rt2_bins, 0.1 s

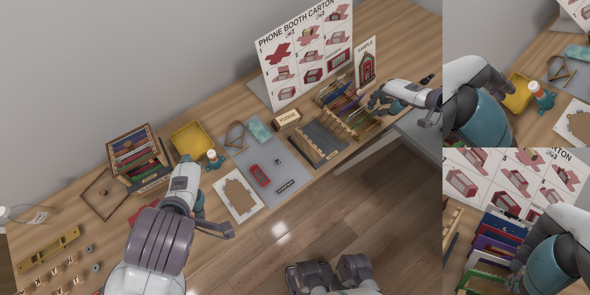R 686 -155 118, 11 5 -99, 96 24 12, 0, tips 22 44 152, 25 69 154, 8 55 92. L 469 475 240, 0 0 -100, -100 0 0, 119, tips 21 14 152, 30 -130 154, 6 -130 154. Base. Camera 346 375 790, 39 4 -92, -13 -99 -10

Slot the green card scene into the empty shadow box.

0 128 128 128 128 128 128 252 128 128 128 128 128 128 128 128 128 128 128 128 128 128 128 0 128 128 128 128 128 128 128 128 128 128 128 128
